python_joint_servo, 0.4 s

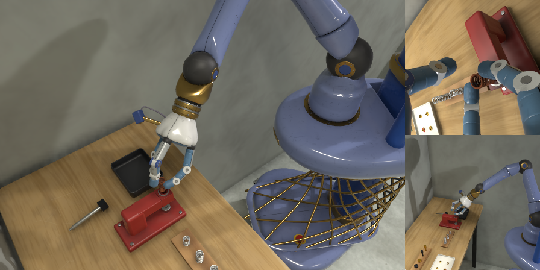R joints 33 40 64 113 137 -11 -3, 565 255 142, 42 57 -71, -40 -58 -71, 24, tips 0 -28 147, 15 7 148, -15 7 148. Torso joints 473. Camera 526 709 771, -8 -67 -74, -99 12 0
arm.servo_j([0.582, 0.701, 1.118, 1.980, 2.388, -0.187, -0.049])
arm.gripper.move(0.024)
arm.move_thumb(0.000, -0.028, 0.147)
arm.move_index(0.015, 0.007, 0.148)
arm.move_middle(-0.015, 0.007, 0.148)
torso.move(0.473)

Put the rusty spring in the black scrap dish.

arm.servo_j([0.679, 0.754, 1.175, 1.932, 2.385, -0.250, -0.091])
arm.gripper.move(0.009)
arm.move_index(0.010, 0.006, 0.146)
arm.move_middle(-0.010, 0.006, 0.147)
